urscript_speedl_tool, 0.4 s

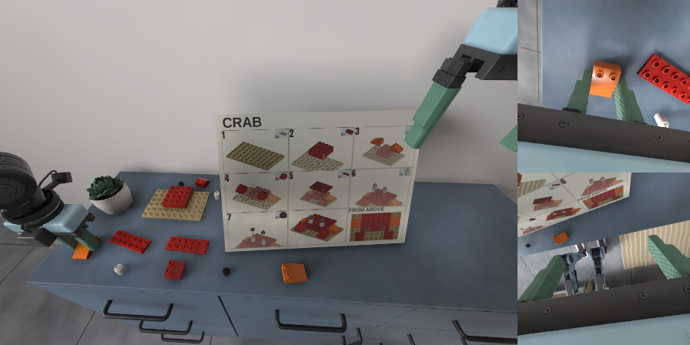R 256 131 203, 0 100 0, 100 0 -5, 110. L -397 418 210, 0 100 1, 100 0 -1, 30. Base. Camera 437, 0 68 73, 100 0 0

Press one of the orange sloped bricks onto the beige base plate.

speedl(in_tool([0.000, 0.000, 0.000, 0.00, 0.00, 0.00]), a=5) # right
rq_move(0) # right
speedl(in_tool([0.017, 0.055, -0.100, 0.01, 0.00, 0.64]), a=5) # left
rq_move(214) # left
set_base([0.000, 0.000, 0.000])
